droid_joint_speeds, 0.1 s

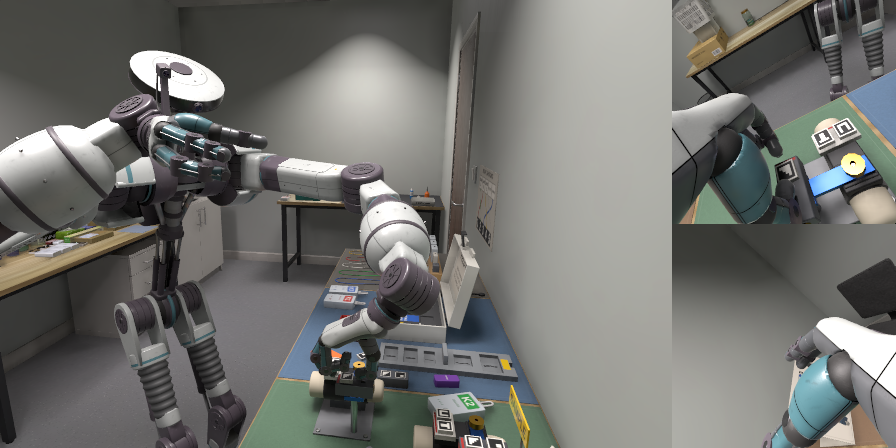R joints 73 65 -28 136 -150 85 -33, 669 -310 594, 87 46 -18, 44 -89 -13, 119, tips 21 -14 152, 30 130 154, 6 130 155. L joints 105 8 -108 59 134 -86 -104, 696 -84 130, -5 7 -100, 86 50 -1, 20, tips 24 -29 133, 25 -85 135, 9 -55 85. Torso joints 522. Base. Camera 1140 -712 626, -58 78 -22, 80 60 0

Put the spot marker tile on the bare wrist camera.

[0.00, 0.00, 0.00, 0.00, 0.00, 0.00, 0.00, 0.00, 0.000, 0.000, 0.000, 0.000, 0.000, 0.000, 0.000, 0.000, 0.000, 0.03, 0.01, 0.03, 0.03, 0.00, -0.02, 0.03, 0.84, 0.000, 0.000, 0.000, 0.000, 0.000, 0.000, 0.000, 0.005, 0.020, 0.000, 0.000, 0.000, 0.00]
